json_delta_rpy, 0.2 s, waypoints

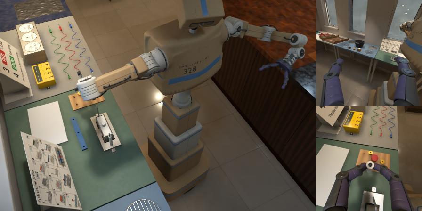R -348 -510 219, -67 0 -74, 1 100 0, 11, tips 0 -12 146, 0 15 146. L 348 301 449, 18 -97 -14, -96 -20 19, 126, tips 0 75 146, 0 -74 147. Base. Camera 864 -828 1528, -50 37 -78, 57 82 3

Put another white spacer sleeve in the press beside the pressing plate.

{"right": {"position": {"x": 56.8, "y": 15.9, "z": 16.6}, "rotation": {"roll": 0.5, "pitch": 0.1, "yaw": -4.8}, "grip": 0.00, "thumb": {"thumb_x": 0.0, "thumb_y": 15.7, "thumb_z": -7.1}, "index": {"index_x": 0.0, "index_y": -24.8, "index_z": -11.9}}, "left": {"position": {"x": -0.1, "y": 0.1, "z": 0.0}, "rotation": {"roll": 0.0, "pitch": 0.0, "yaw": -0.1}}, "base": {"forward": 0.0, "left": -0.1, "turn_left": 0.0}}
